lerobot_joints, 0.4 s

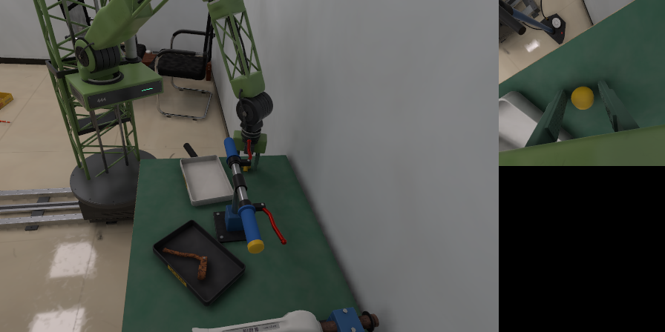R joints -13 46 106 0 28 57, 824 170 6, -1 0 -100, 70 71 -1, 55. Torso joints 589. Camera 1390 -451 694, -52 58 -63, 68 73 12
{"j1.pos": -12.5, "j2.pos": 46.1, "j3.pos": 106.2, "j4.pos": 0.2, "j5.pos": 28.0, "j6.pos": 57.2, "grip.pos": 53, "t1.pos": 589.0}

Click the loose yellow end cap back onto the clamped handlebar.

{"j1.pos": -12.6, "j2.pos": 46.1, "j3.pos": 106.3, "j4.pos": 0.2, "j5.pos": 28.0, "j6.pos": 57.1, "grip.pos": 14, "t1.pos": 588.9}
